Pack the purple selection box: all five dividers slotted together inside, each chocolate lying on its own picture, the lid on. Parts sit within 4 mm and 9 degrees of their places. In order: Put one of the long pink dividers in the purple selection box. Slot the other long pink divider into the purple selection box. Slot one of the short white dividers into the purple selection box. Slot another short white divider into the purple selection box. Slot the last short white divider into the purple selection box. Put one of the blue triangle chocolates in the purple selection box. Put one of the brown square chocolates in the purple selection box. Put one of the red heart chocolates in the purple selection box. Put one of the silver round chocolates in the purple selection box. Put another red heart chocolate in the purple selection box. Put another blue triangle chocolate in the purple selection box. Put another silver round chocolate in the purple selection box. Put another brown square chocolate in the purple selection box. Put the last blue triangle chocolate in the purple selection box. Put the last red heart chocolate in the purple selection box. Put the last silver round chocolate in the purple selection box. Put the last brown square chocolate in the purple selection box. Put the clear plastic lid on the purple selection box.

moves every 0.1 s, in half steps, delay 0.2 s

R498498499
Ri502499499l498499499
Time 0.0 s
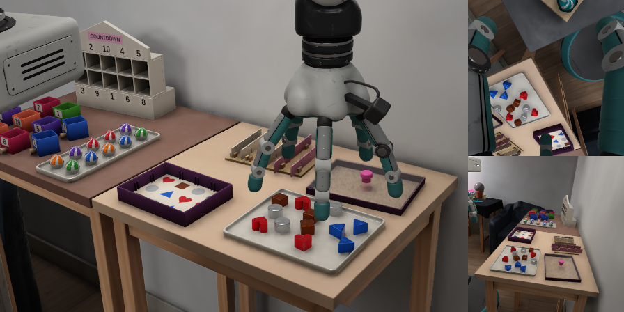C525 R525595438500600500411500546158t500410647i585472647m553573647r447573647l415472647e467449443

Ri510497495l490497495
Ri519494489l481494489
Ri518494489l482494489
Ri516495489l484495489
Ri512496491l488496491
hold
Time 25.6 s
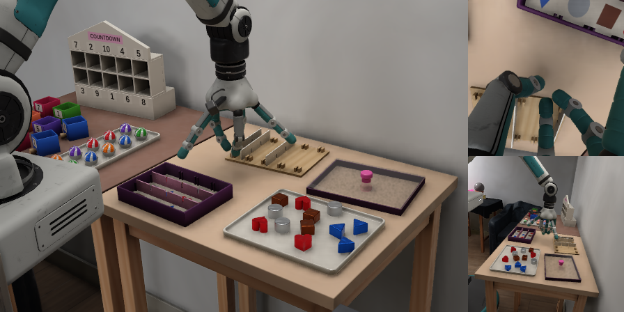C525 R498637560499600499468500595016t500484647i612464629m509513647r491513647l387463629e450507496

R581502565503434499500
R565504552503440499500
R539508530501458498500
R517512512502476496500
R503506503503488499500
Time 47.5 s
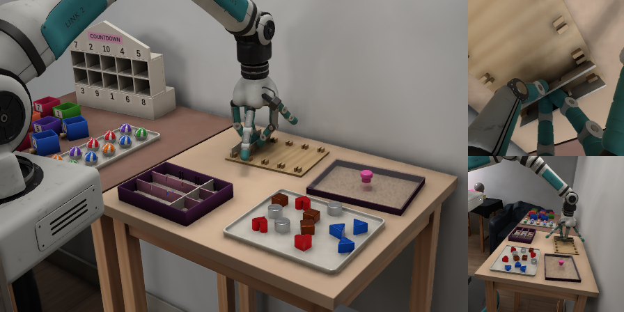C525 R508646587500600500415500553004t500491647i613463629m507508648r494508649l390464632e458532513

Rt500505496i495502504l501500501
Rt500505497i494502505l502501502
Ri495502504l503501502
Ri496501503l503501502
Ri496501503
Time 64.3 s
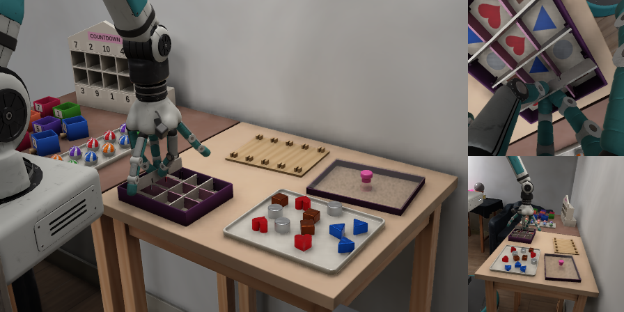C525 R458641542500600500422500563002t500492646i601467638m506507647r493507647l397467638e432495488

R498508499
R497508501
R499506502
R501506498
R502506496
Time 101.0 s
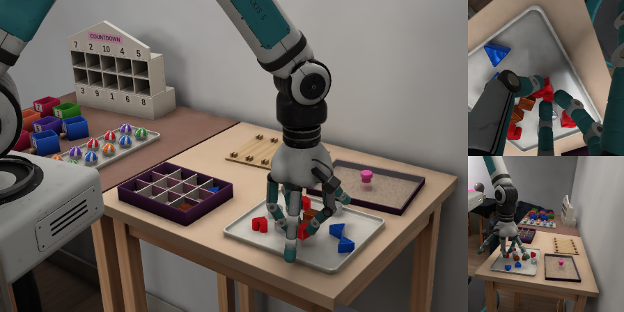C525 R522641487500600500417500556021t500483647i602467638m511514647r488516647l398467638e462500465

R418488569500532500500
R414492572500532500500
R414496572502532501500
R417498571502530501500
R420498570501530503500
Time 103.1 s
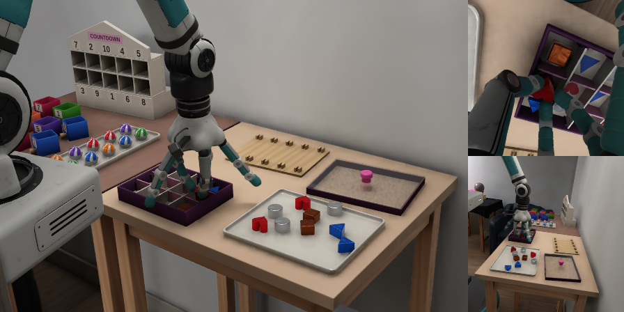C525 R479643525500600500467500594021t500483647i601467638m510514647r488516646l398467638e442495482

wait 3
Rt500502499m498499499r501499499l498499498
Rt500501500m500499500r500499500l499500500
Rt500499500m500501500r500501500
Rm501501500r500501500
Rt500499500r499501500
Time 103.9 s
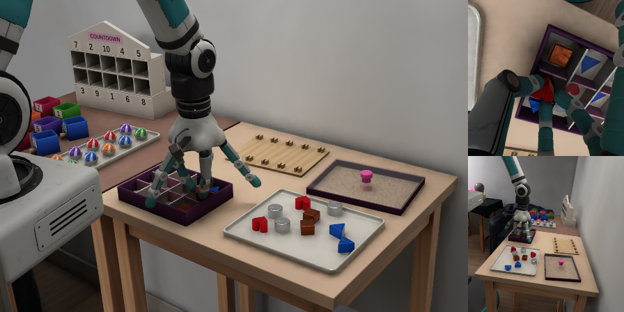C525 R479643525500600500467500594022t500482647i601467638m511515648r487516647l399467639e442495482

Rt500498500m501501500r499501500l501500501
Rr499501500
Rt500498500i503499498m501502500l498499498
Rt500498500r501499500
Rt500498500
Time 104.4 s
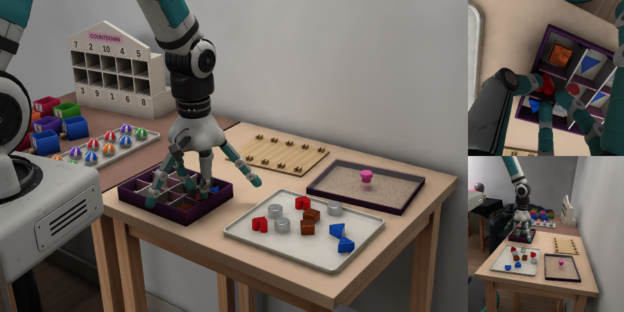C525 R479643525500600500467500594025t500480647i601467638m512516647r486518647l398467639e442495482

Rt500498500l500500501
Rr501499500
Rl501500501
R502488496500498500500t500494501i501500499m502503500r499502500l498499499
R506470496500492500500t500490501i505499497m504505500r496505500l494498495
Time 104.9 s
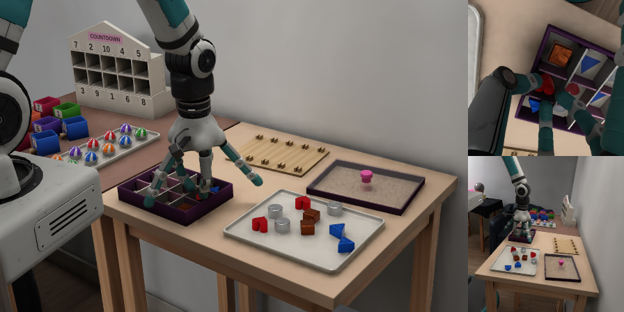C525 R479643525500600500467500594026t500479646i604466636m512518647r487517647l397466638e442495482

R531464489500478500500t500492500i506498495m504505499r496506500l492498493
R569472477500456500500t500497499i506498495l493498494
R599482468500444500500l494498494
R610492462500442500500t500501500i502499498l496499497
R605502464500444500500l496499496
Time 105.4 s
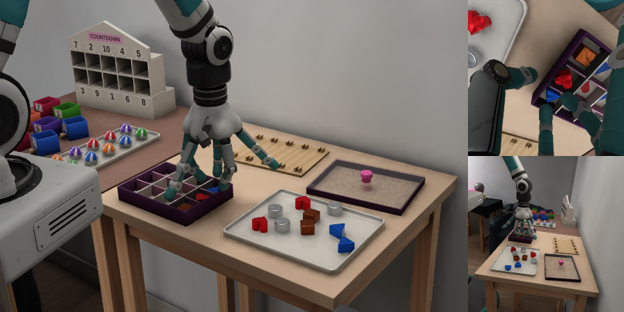C525 R489636522500600500445500584040t500471646i609465633m516523646r484522647l392465633e443494478

R590510469498448499500
R564516478499458497500i504499496
R536522487501472498500
R513518495501484498500
R503508499
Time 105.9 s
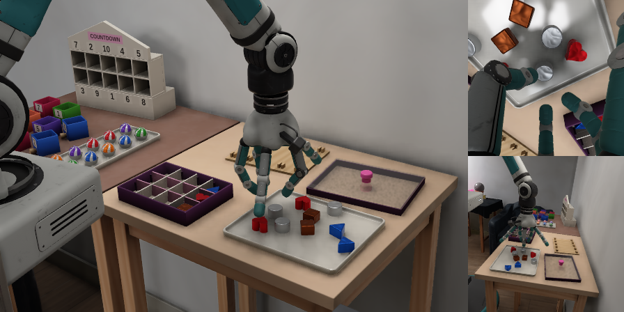C525 R513639514499600500414500550041t500471647i609465633m517523646r483523647l388464629e456500476

hold
hold
hold
R499500497
R498506499
R496518500
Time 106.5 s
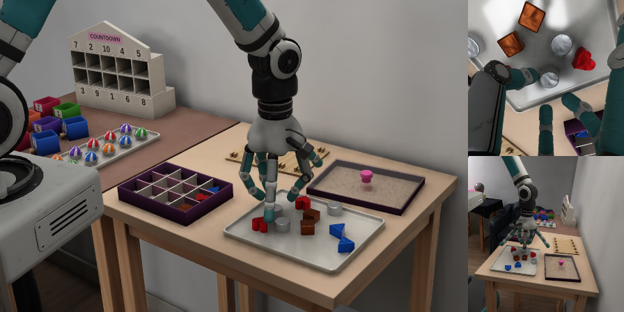C525 R514641514500600500411500546041t500471647i609465633m517523646r483523647l387464629e458501477

R497524501
R498522499
R499514497t500504500m498497500r502497500
R499508497t500505500m497496500r503496500
Rt500505500r503496500
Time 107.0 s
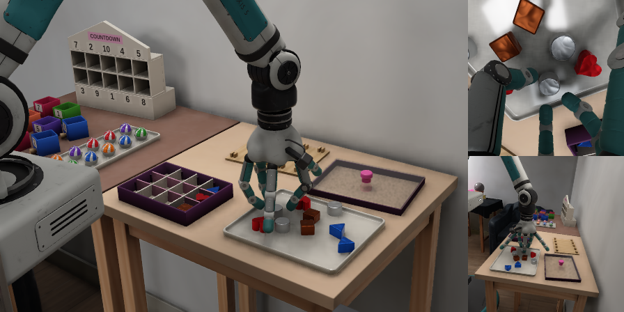C525 R514646514500600500411500546041t500472647i609465633m517523646r484523647l387464629e460504479

R500500500t500505500m497496500r503495500
Rt500505500m497496500r503496500
Rt500502500m499498500r501499500
Rt500503498i503499497m498498498r502498498l502500502
Ri501500499l504501504
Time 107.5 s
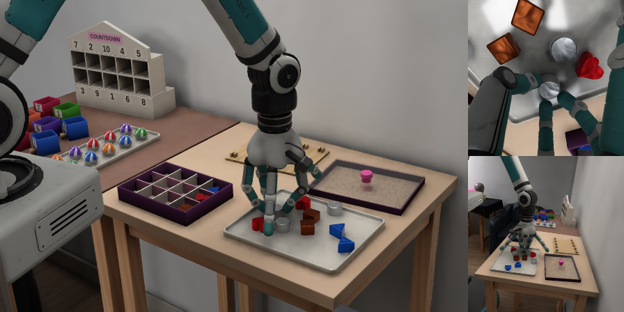C525 R514647514500600500411500546027t500479647i609465633m513518647r488517647l387464629e461504479

Rt500504499i499500500m498496499r502497499l506502505
Rt500503499m499496499l506502505
Ri500500499
R499496497l505501504
R499490497
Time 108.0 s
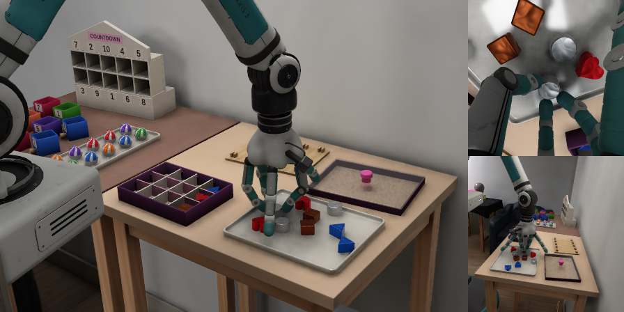C525 R514647514500600500411500546024t500480646i604466637m512518647r490514646l393465634e461504479

R498480499
R498468499
R483464510
R453466532500498500500
R430476551500496500500
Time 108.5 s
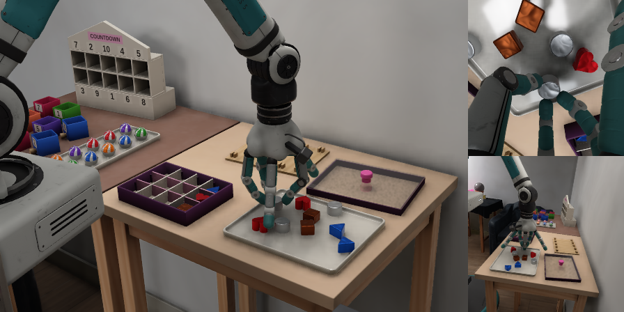C525 R514643514500600500411500546024t500480646i603467638m513518647r490514646l398466638e459502478

R417484560500496500500
R414492563499496502500
R414496563499496502500
R420498559502496501500
R428500552502496501500
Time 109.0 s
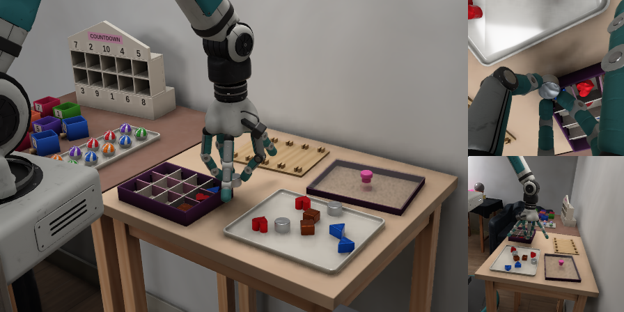C525 R493637530500600499410500543023t500480646i603467638m513518647r490514646l398466638e448498482

R444506539
R465514526
R481518514502498501500
R492518503
R499516497
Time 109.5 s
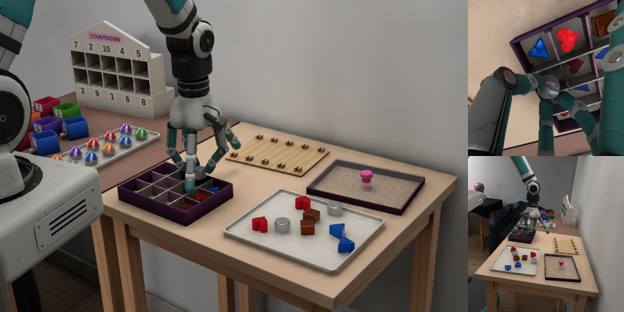C525 R478640542500600500409500541023t500480646i603467638m513518647r490514646l398466638e441498488

R502510496
R503504499
R501502498
hold
hold
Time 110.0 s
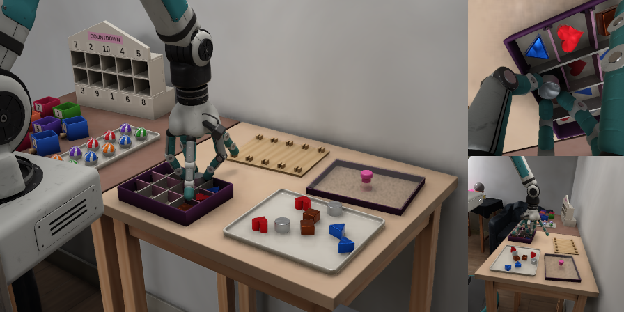C525 R477643542500600500409500541023t500480646i603467638m513518647r490514646l398466638e442500490

hold
Rt500501500i502499498m499498499r501500500
Rt500501500i501500500m500499500r500499500
Rt500499500m500501500r500501500
Rm501501500r499501500
Rt500499500m501501500r499502500
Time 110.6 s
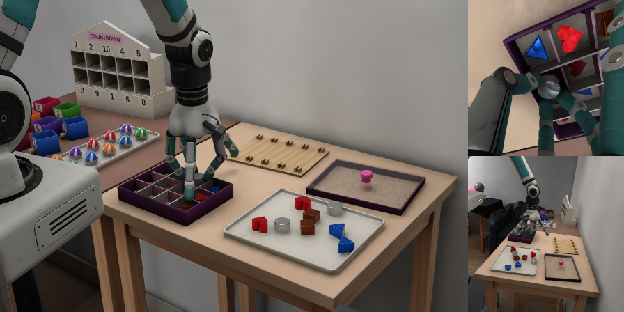C525 R477643542500600500409500541024t500479647i602467639m513518647r490514646l398466638e442500490

Rt500498500m501501500
Rr498502500l499500500
Ri505498496r498503501l495498496
Ri507497494m500499500l493498494
Ri507497494r498502501l492498493
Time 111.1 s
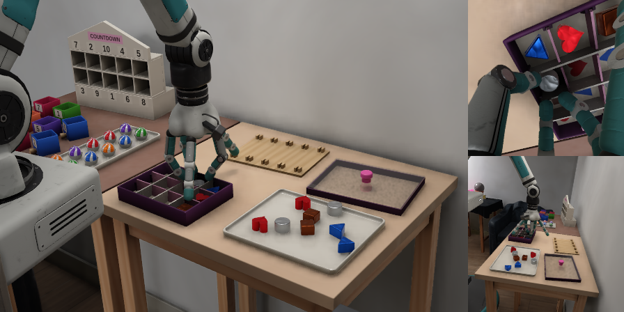C525 R477643542500600500409500541029t500477647i603467638m514520647r488516646l397466637e442500490

Ri505498495r499501500
Ri504499497r499501500
hold
R503488497500498500500t500497500m501502500r498503500l496499496
R509470493500494500500m502503500
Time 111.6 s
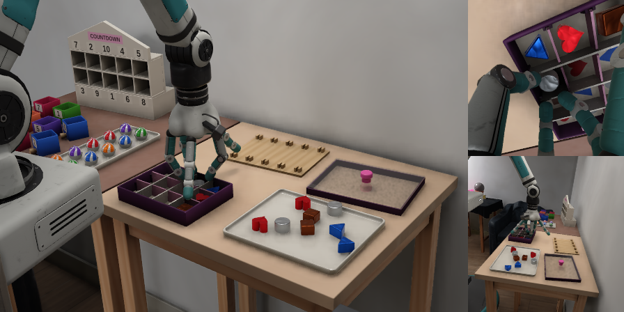C525 R477643542500600500409500541030t500477647i611464631m514519647r486519647l391465633e442500490

R534464482500486500500
R571472465500478500500l498499498
R600482456500472500500
R611490450500470500500
R614496447500472500500l496499496
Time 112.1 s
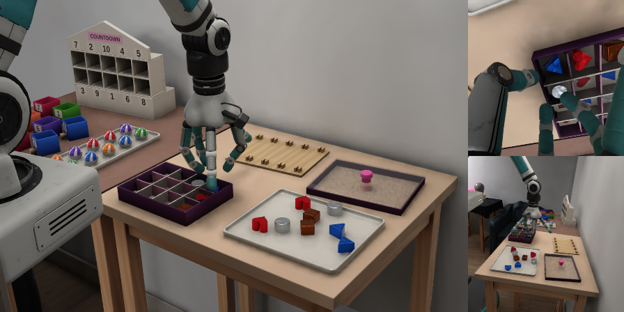C525 R488637537500600500404500528037t500474647i612464630m516522647r485521647l391465633e444498486

R613500446498472499500
R604504451499472497500
R591508456501474498500l498499498
R568514468501478498500
R538520482498484499500
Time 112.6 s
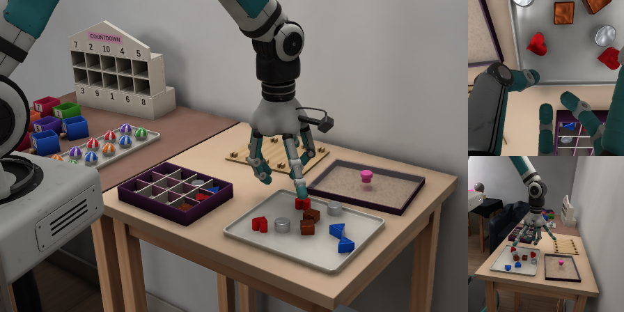C525 R519637524500600500400500501037t500474647i612464629m516522647r485521647l390465632e458503481

R517518492498490499500l496499496
R504508495
R499500497501500498500
hold
hold
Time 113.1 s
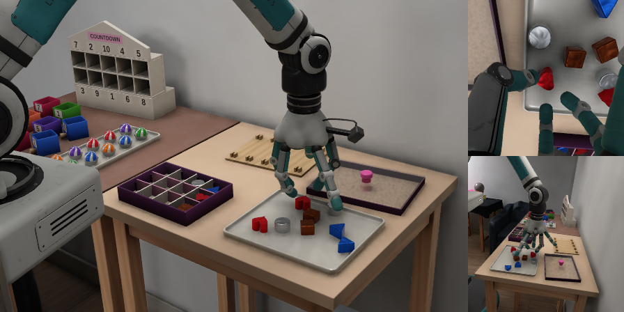C525 R527641520500600499400500490037t500474647i612464629m516522647r485521647l390465632e465508480

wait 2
R498498499
hold
R498498499
hold
R498498499
R498500499
R498512499500496500500
R499524497500494500500
R501524498
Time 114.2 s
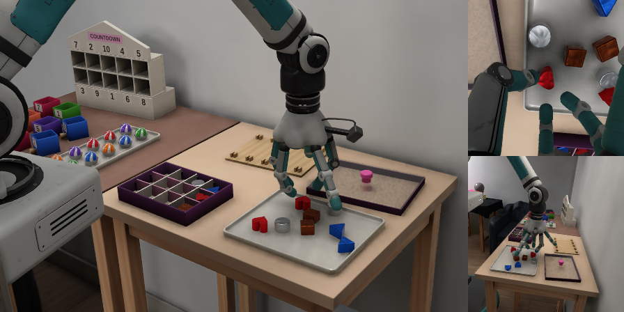C525 R526641520500600500400500491037t500474647i612464629m516522647r485521647l390465632e465508480

R500516500500498500500t500502500m498498500r501498500
R498510499t500505500m496495500r503496500
R498504499t500505500r503496500
R499500497t500505500m496495500r503496500
Rt500505500m496495500r503496500
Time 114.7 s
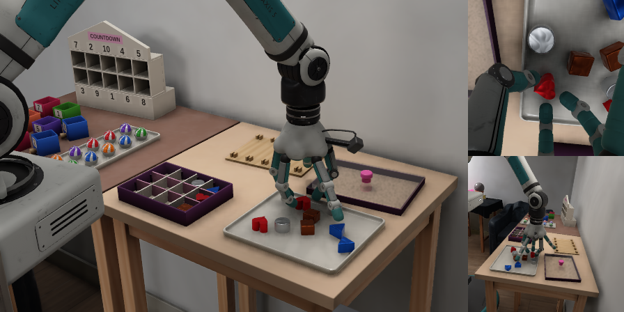C525 R526647520500600499401500487033t500476647i612464629m514520647r485520647l390465632e467510482

Rt500505500m496495500r503496500
Rt500505500m496494499r503495500
Rt500503498m498497497r502498498l497499497
Rt500504497i496501504m498496497r502497497l499500499
Ri494502505l501500501
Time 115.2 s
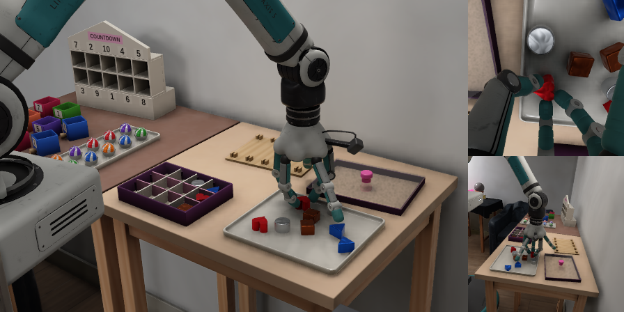C525 R526647520500600499401500487021t500482648i612464629m510515648r489515648l390465632e467510482

Rm498497498r502498499l502500501
Rl501500501
R498494499i495501503
R498486499i496501503l503501502
R498474499502502501500l501500501
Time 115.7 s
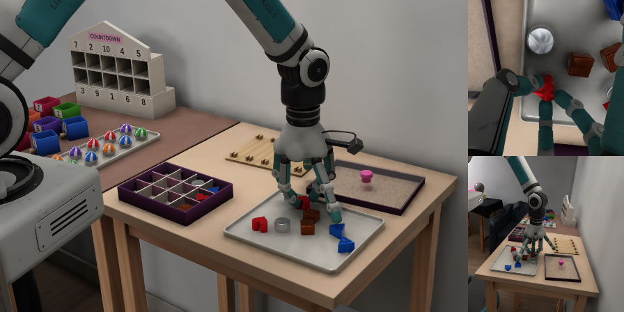C525 R526647520500600499401500487021t500482647i606465635m510515647r488515647l393465634e467511482

R496466498502510501500
R487470499500536500500i499501501l502501501
R477478503498564499500l500501500
R464486508500578500500r503498498l500501500
R454488511500584500500l503501502
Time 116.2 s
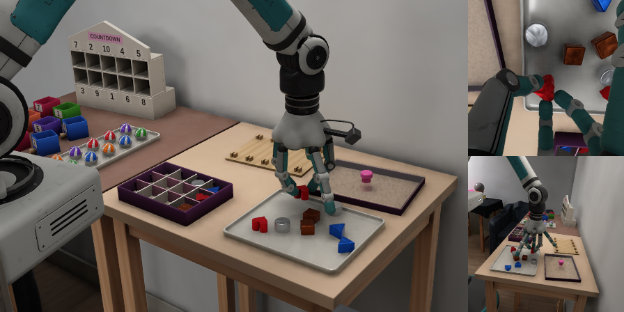C525 R525641520500600500400500500021t500482647i602467637m511515647r489515647l394465635e464507480

R448492510500586500500
R445492511500586500500
R441494510500588500500
R441494511500588500500
R441496511499586502500
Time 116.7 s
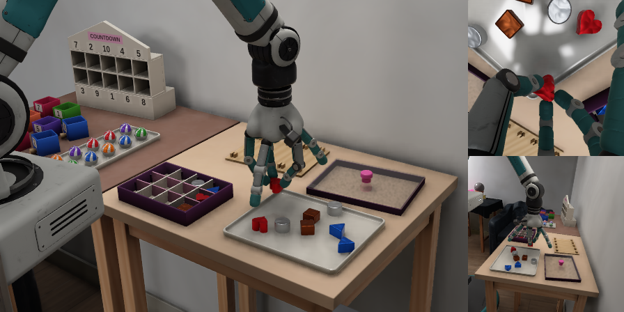C525 R513638523500600500430500572021t500482647i602467638m511515647r489515646l398467638e457502480

R439496511501586503500
R440496513502588501500
R438498512500588500500
R441498511500586500500
R441498510500586500500
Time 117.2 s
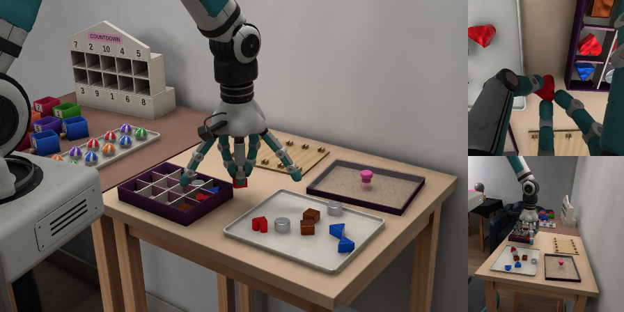C525 R496637527500600500507500600021t500482647i602467638m511515647r489515646l398467638e448497481

R441500510499588502500
R443500510501588503500
R448500510502586501500
R452502510500584500500
R460504507500578500500
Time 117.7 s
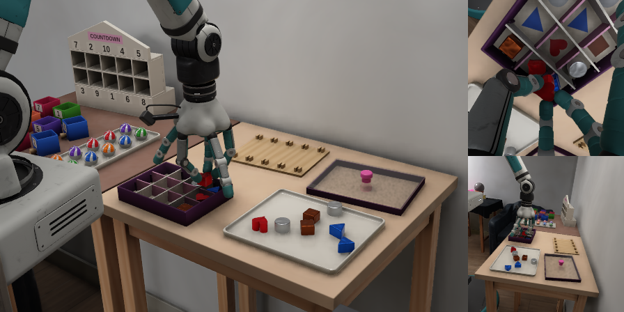C525 R480637530500600500579500562021t500482647i602467638m511515647r489515646l398467638e440495481

R472504505502568501500m496497498r501497499
R484506502502550501500
R494510499500532500500
R497516497500516500500
R499518497
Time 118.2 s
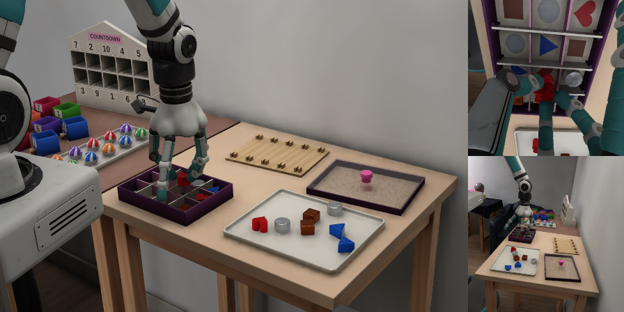C525 R470639533500600500600500499021t500482647i602467638m510515647r488515647l398467638e437494482

R501514498m498497498r503498498
R501506498
R501502498
hold
hold
